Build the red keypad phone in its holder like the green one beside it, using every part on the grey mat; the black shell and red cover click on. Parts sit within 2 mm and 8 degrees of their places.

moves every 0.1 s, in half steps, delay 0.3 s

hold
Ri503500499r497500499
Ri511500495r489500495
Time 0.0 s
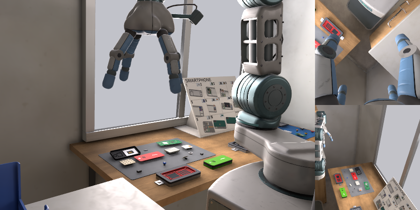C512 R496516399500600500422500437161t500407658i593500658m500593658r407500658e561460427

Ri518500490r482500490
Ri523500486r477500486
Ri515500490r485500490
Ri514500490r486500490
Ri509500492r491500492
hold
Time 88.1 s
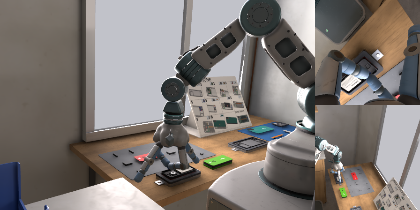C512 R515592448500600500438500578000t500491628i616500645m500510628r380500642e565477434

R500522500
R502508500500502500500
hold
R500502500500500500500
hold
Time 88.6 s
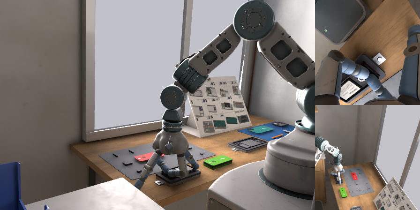C512 R515598448500600500438500579000t500491628i616500645m500510628r379500641e561479435

hold
Rm500499499r501500501
Rt500500501m500500501r501500500
Rt500498500m500502500r501500500
Rt500495500m500505500r501500500
Rt500492500i502500498m500507500r497500498
Rt500492500i505500496m500506500r496500497
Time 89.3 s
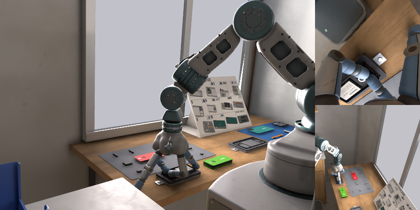C512 R515598448500600501438500579001t500491628i616500645m500511628r379500641e561479435

R500500500t500493500i507500495m500505500r499500499
Rt500495501i506500495m500504501r499500500
hold
Rt500499501m500500501r500500501
R500498498t500500501i499500500m500499500r503500503
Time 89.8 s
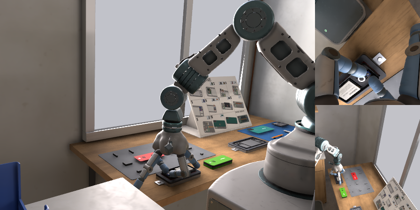C512 R515598448500600500438500579016t500483626i621500641m500517627r376500638e561479435

R500494498i498500502
R500484500i497500503r503500503
R500472502i495500504
R500460500i497500502
R500452500i504500497r497500497
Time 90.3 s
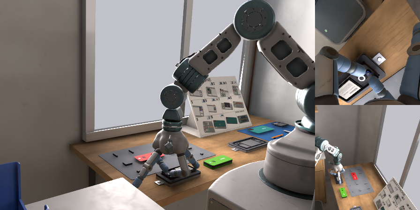C512 R515597448500600500438500579017t500482627i622500640m500517627r378500640e562479434

R500452500i502500498m500499500r499500499
R500460500i499500500
R500472500i496500503r502500502
Ri497500503r503500503
Rt500501500
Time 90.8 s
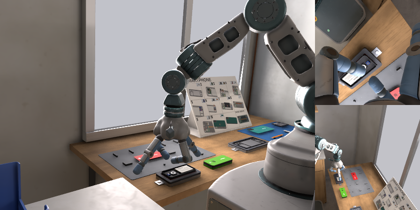C512 R515585448500600500438500579016t500482627i620500641m500516627r378500640e568473433

Ri498500502r501500501
Ri500500499
Rt500497505i501500499m500503505
Rt500483520i503500497m500518520r498500498
Rt500459531i505500496m500546532r497500497
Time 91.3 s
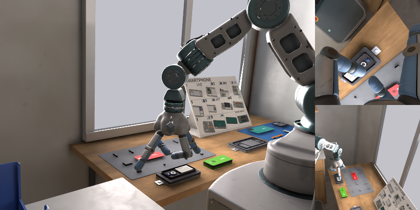C512 R515583448500600500438500579015t500483627i617500645m500516627r381500643e568472433

Rt500436525i506500495m500563527r496500496
Rt500444510m500557512r496500497
Rt500467499
Rt500487497
Rt500495499m500510498
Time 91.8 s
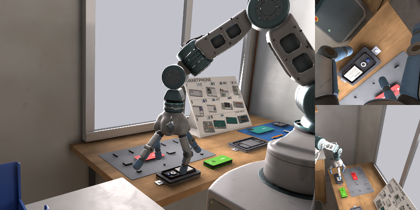C512 R515584448500600500438500579135t500420661i623500639m500574661r377500639e568472433

Rm500506499
R496498504t500511500m500490499
R494498515m500489500
R489498529t500510499m500490499
R483496544t500510499m500490499
